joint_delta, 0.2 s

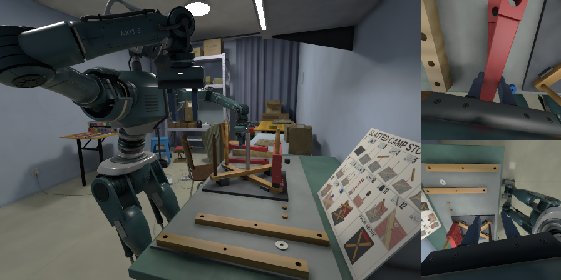R joints 115 68 -93 111 116 -100 -56, 377 -281 336, -6 18 -98, -97 -24 2, 43. L joints 99 71 -116 105 -92 72 24, 416 371 107, 0 0 -100, -18 -98 0, 31. Torso joints 425. Base. Camera 607 -764 375, -31 93 -19, 95 31 -3

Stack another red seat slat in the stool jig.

L524457530527522544469469 B500500500
